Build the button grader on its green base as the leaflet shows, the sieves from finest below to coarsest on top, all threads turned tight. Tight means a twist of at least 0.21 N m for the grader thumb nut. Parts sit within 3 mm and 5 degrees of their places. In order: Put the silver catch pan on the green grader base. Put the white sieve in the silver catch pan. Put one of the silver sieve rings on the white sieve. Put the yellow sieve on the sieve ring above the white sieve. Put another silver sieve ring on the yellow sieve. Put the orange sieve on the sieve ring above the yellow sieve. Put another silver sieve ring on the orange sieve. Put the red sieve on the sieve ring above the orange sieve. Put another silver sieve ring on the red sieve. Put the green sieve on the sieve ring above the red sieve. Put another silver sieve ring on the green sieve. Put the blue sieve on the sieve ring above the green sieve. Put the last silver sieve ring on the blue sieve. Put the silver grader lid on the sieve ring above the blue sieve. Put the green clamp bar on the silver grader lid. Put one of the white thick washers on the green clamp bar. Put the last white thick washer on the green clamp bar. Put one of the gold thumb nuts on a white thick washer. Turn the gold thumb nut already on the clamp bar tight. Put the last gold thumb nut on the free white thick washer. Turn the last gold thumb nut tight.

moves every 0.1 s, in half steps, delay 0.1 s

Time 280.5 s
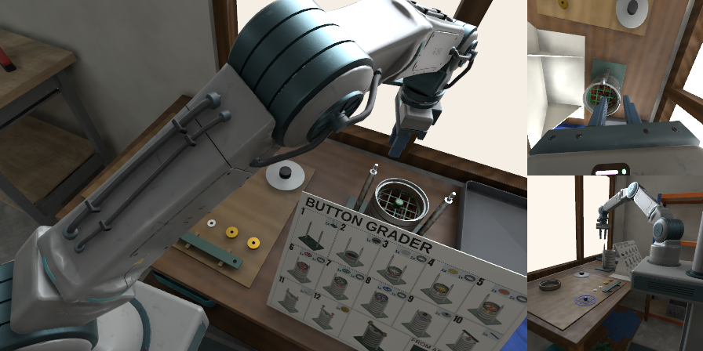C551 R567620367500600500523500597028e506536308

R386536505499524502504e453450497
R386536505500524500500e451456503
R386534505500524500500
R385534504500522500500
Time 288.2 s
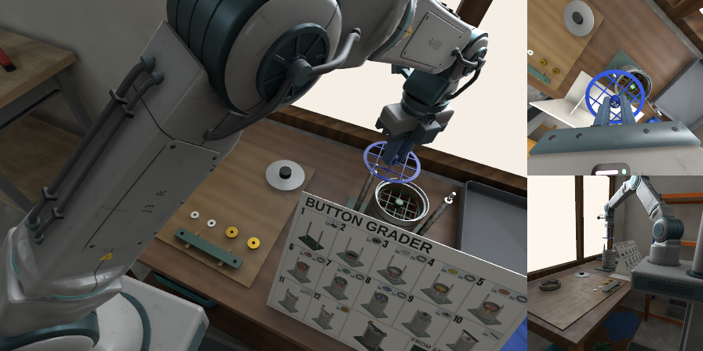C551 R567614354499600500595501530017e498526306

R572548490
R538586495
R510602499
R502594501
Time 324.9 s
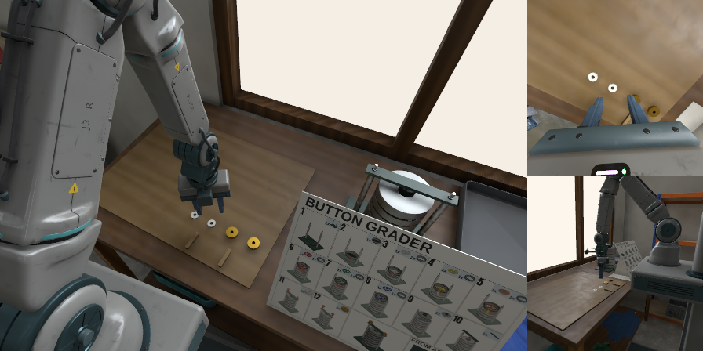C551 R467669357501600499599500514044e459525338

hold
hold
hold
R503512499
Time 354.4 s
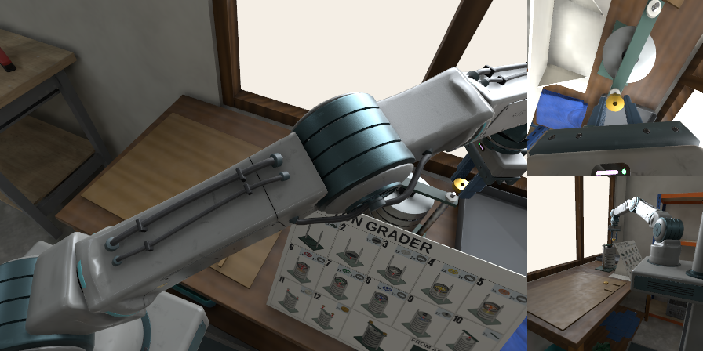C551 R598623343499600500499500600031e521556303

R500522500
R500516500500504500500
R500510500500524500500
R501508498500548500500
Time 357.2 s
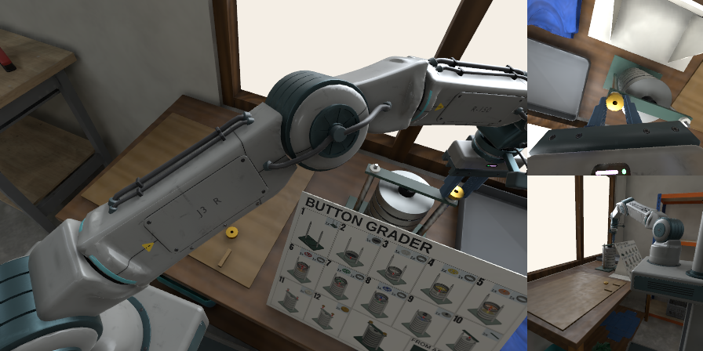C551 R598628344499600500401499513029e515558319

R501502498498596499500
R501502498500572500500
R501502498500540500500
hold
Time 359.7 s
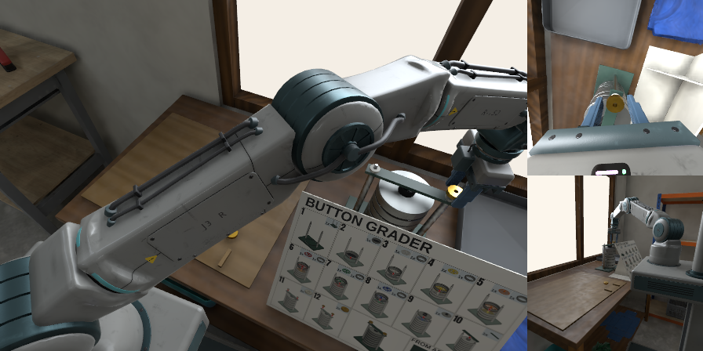C551 R598628343500600500497500400043e516556313

R500500500499378502500
R501498498500380500500
R500500500500380500500
R498498499500380500500
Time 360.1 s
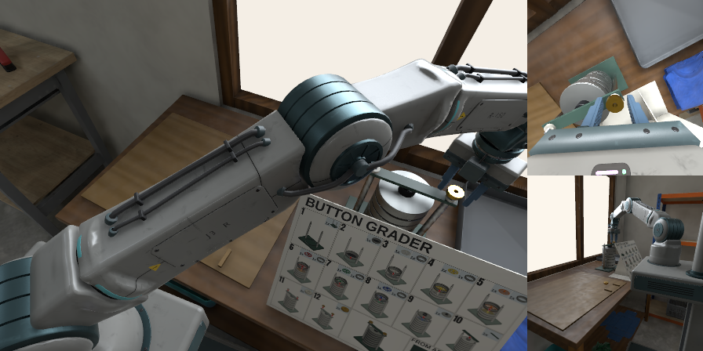C551 R598628344500600500573500432043e518556310

R500500500498380499500
R500500500498380499500
R500500500500380500500
R500498500500380500500
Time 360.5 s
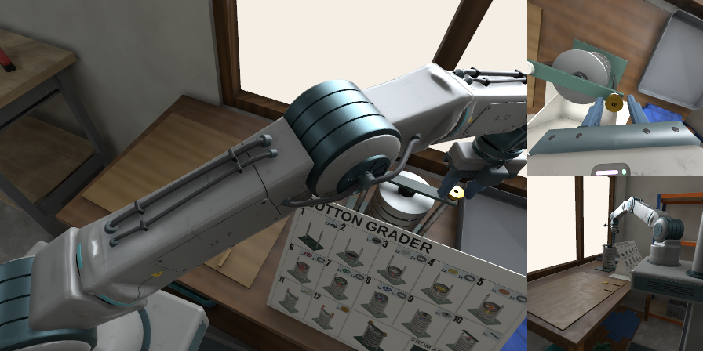C551 R598628343500600500600500509043e519556307

R500500500500380500500
R497500501500380500500
R498500499500380500500
R498500499500392500500
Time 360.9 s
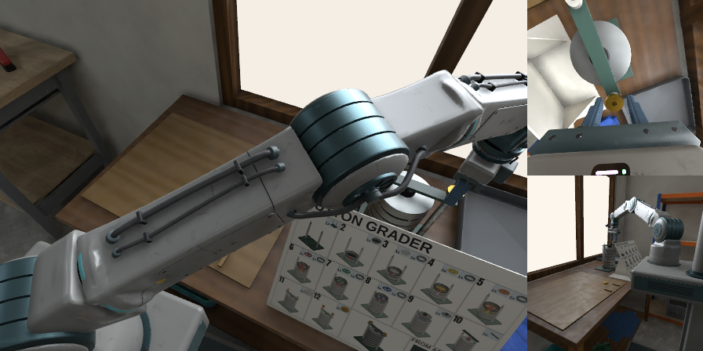C551 R598628343500600500559500581043e520556304

R501500498500414500500
R500500500500444500485
hold
R500500500500494500500
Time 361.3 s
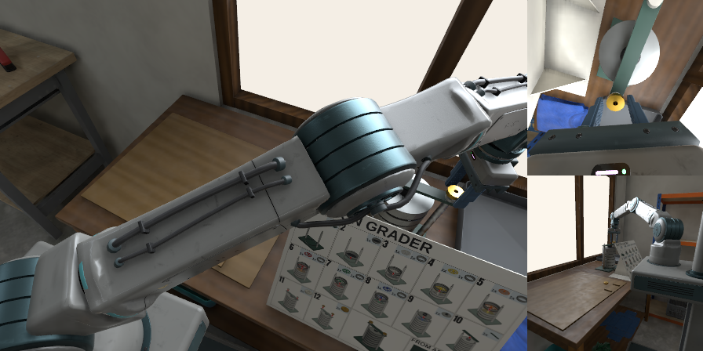C551 R598628343500600500501500600042e521557302

hold
R498500499500512500495
R498500499500536500500
R500500500500566500490
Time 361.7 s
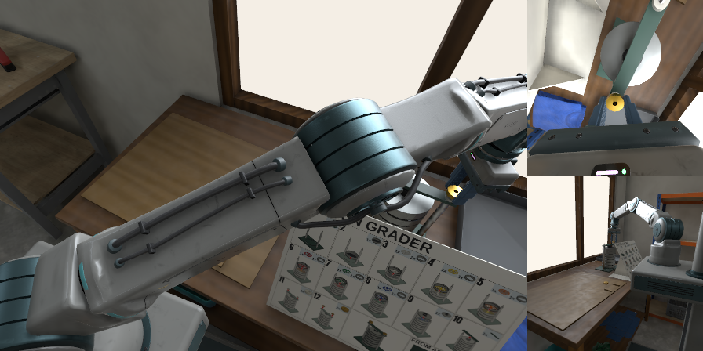C551 R598628344500600500501500600029e521557302

R500500500500596500490
R500500500500614500490
R500500500500620500500
R500500500500620500500
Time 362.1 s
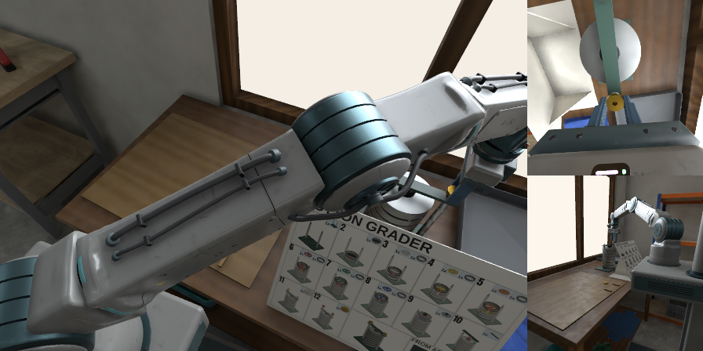C551 R598628343500600500557500582029e520556304

R502500501500620500500
R502500501500620500500
R502500501501620498500
R503500502501620498500
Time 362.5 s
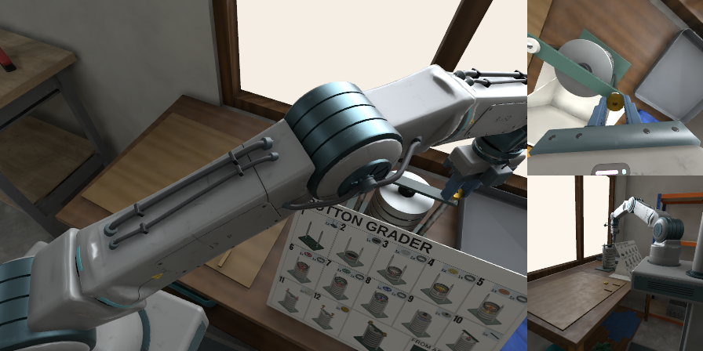C551 R598628343500600500599500512029e519556307

R503500502500620500500
R503500502501622498500
R503500502501622498500
R503500502501620498500
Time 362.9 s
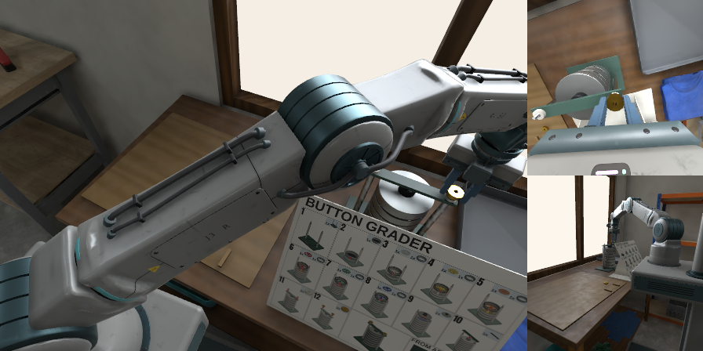C551 R597628343500600500574500433029e518556310

R505500503501620498500
R506500501501620498500
R506500501501620498500
R504500500501620498500
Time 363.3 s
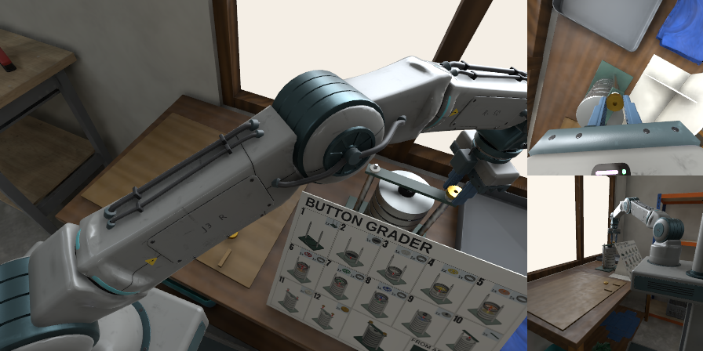C551 R597628343500600500500500400029e516556314

R504500500501622498500
R504500500500622500500
R504500500500620500500
R504500500499620497500
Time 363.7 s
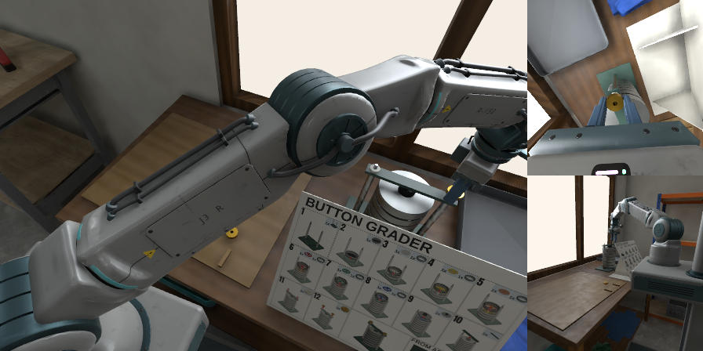C551 R597629344499600500425499434029e515557316

R504500500498620499500
R503500499500620500500
R503500499501620498500
R503500499500608500500
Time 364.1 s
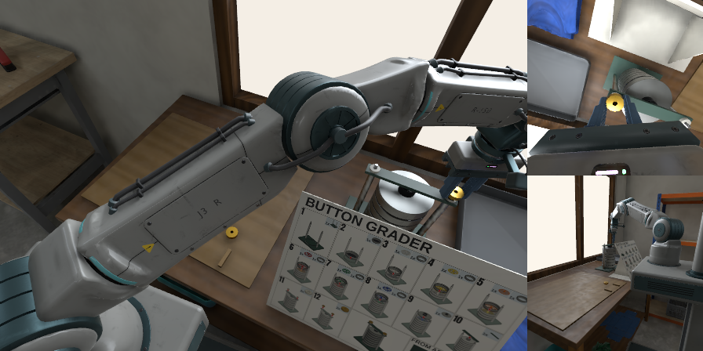C551 R598629344499600500401499512029e515559319

R502500501500586500500
R502500501498556499500
R502500501500526500500
hold
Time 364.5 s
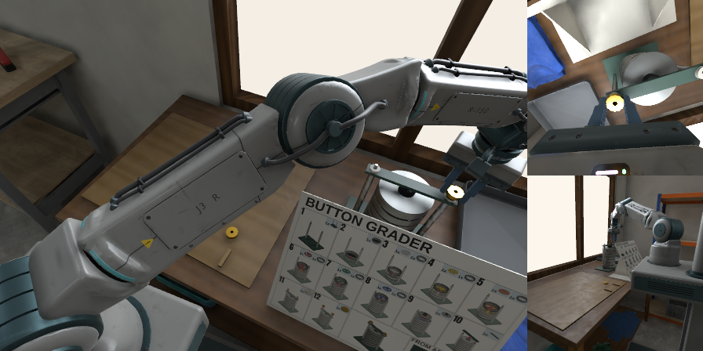C551 R598629343499600500426500568029e514560321

hold
R502500501500500500514
hold
hold
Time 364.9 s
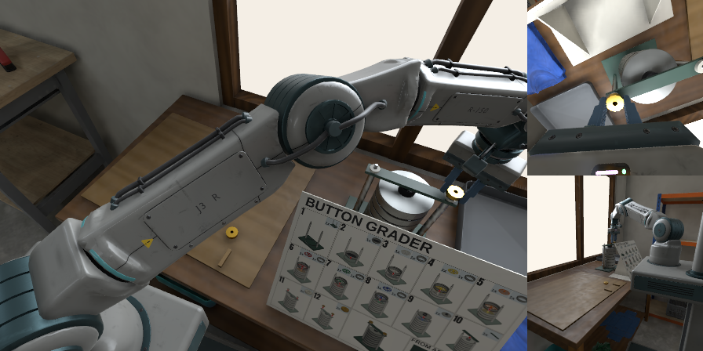C551 R598629344499600500429500570033e514560321

hold
R498498499501494498500
R498500499501476498500
R498498499500450500500
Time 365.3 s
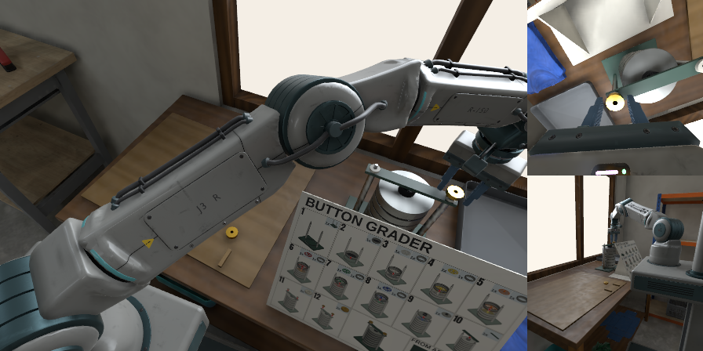C551 R598629344500600500428500569043e514560321

R501500498497418501500
R501500498498394499500
R500500500500384500500
R497500501500380500500
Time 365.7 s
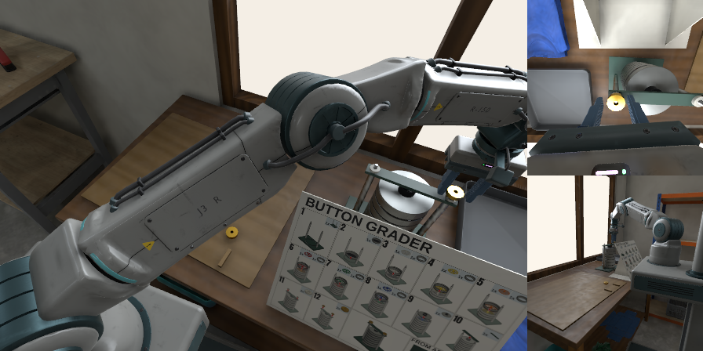C551 R598629343500600500403500525043e514559319

R500500500500380500500e503496492
R500500500500380500500
R500498500500380500500
R501498498500380500500
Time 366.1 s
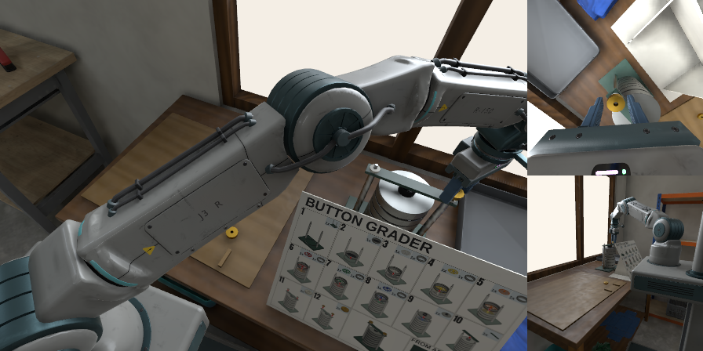C551 R598629344500600500417500444043e515557317

R501500498500380500500
R500500500498380499500
R499500502498380499500
R498500499500380500500
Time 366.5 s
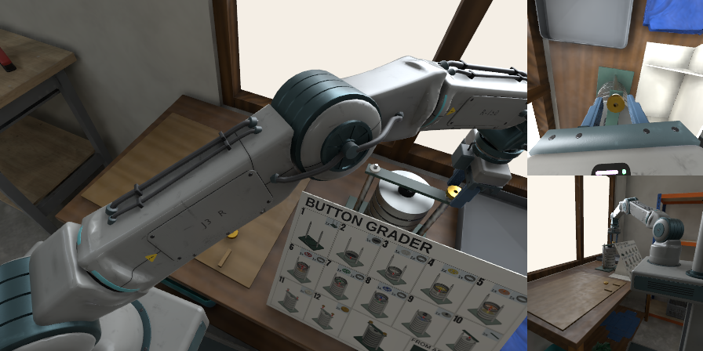C551 R598629344500600500486500401043e516556314

R500500500499378502500
R501500498500378500500
R500500500500380500500
R498500499500380500500
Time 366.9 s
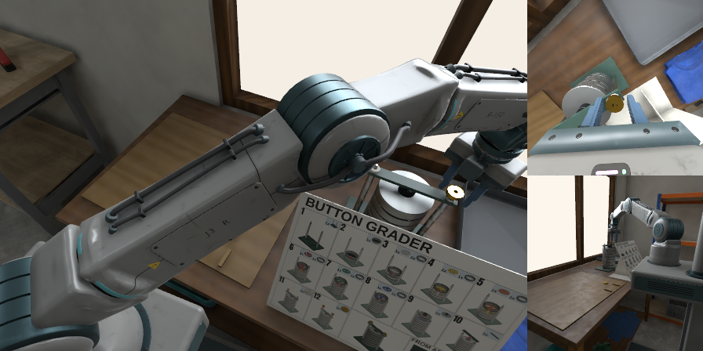C551 R598629344500600500566500425043e518556311

R500500500498380499500
R500500500498380499500
R500498500500380500500
R500498500500380500500
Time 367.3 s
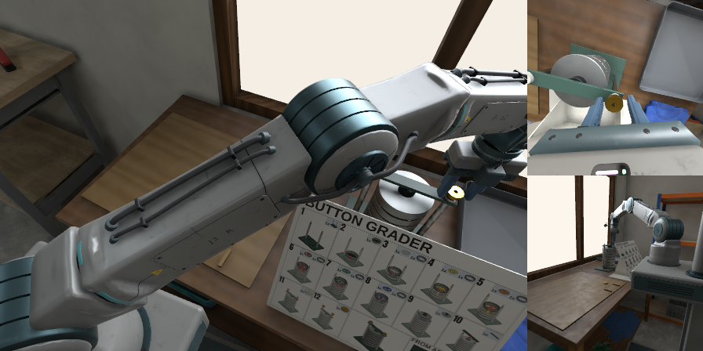C551 R598629343500600500600500499043e519556308

R500500500500380500500
R499502502500380500500
R500500500500380500500
R498500499500384500500
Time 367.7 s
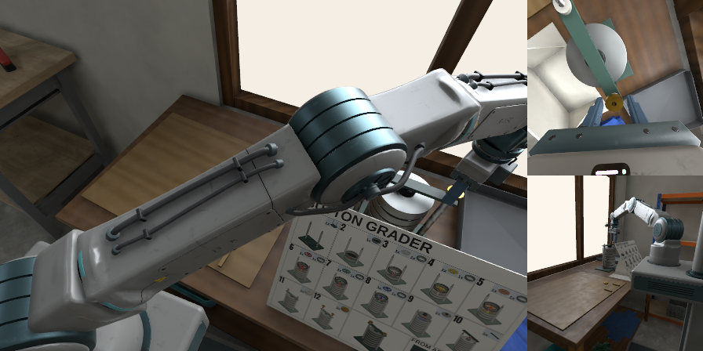C551 R598628344500600500567500574043e520556305

R498500499500402500500
R500500500500428500485
R500500500500462500500
R500500500500486500500
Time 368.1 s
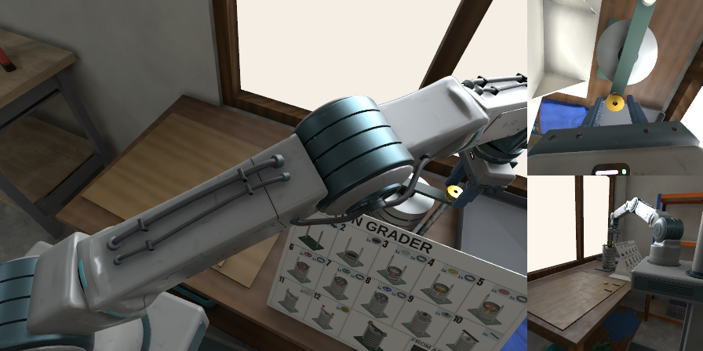C551 R598628343500600500505500600032e521557303

hold
R500500500500504500495
R500500500500524500500
R500500500500550500490
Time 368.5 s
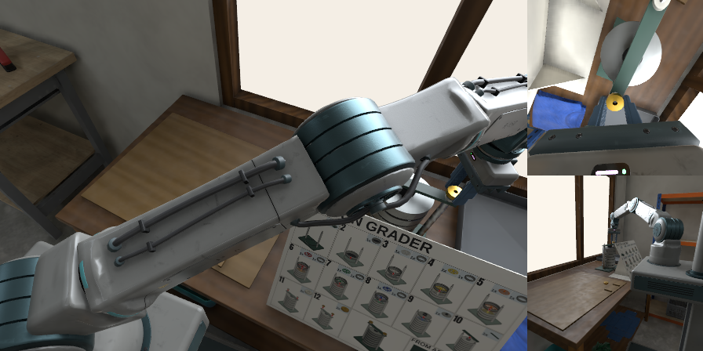C551 R598628344500600500499500600029e521557303

R500500500500582500490
R499500502500606500490
R499500502500616500500
R499500502500620500500
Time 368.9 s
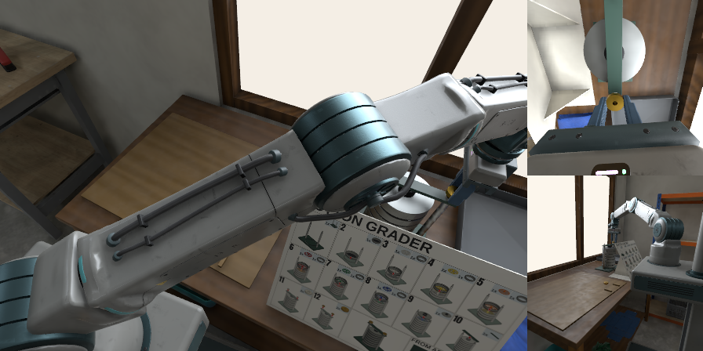C551 R598628343500600500549500587029e520557304

R501500503500620500500
R501500503501620498500
R501500503501620498500
R502500504500620500500
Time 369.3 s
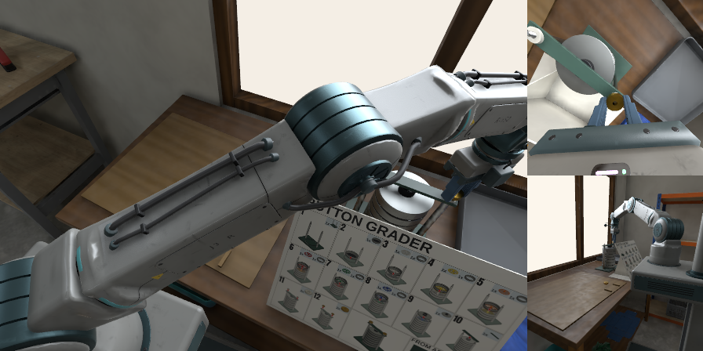C551 R598629343500600500598500522029e519556307

R502500504501620498500
R503500502501620498500
R505500503501622498500
R505500503501622498500
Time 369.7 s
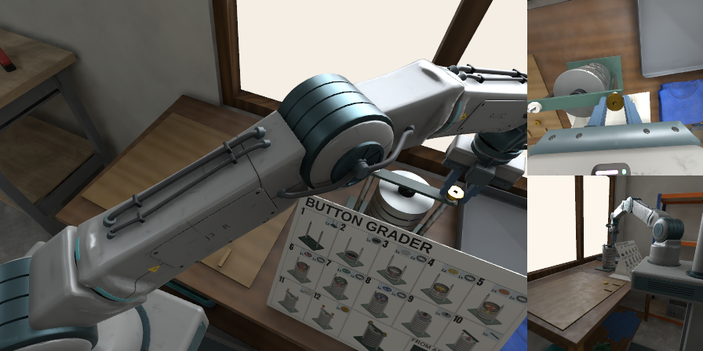C551 R597629343500600500581500442029e518556310

R505500503501620498500
R505500503501620498500
R505500503501620498500
R506500501501620498500
